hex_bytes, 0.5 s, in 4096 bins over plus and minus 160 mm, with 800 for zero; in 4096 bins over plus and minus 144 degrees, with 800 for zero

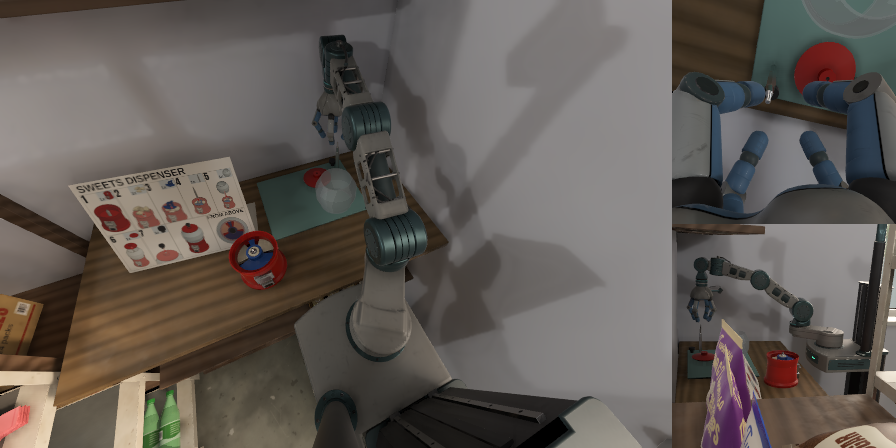R -10 511 750, 0 100 -1, -99 0 13, 56, tips 0 -38 157, 38 0 157, 0 38 158, -38 0 158. Base. Camera 707, 0 83 56, 100 0 0

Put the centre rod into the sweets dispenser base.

76878185B8018007F9A54800800800800800800800800800800800800800800800
